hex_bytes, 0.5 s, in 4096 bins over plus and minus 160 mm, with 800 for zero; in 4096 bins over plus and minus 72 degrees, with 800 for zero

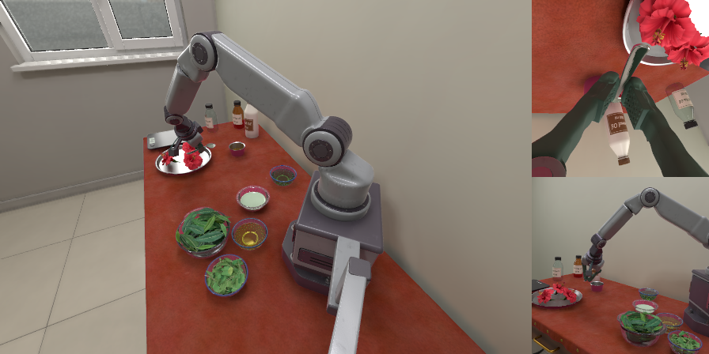R -252 424 712, 5 83 55, -71 -36 60, 5. Camera 1318, 0 62 78, 100 0 0

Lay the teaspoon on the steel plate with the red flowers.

B22AB29626DA8A54F5FA4
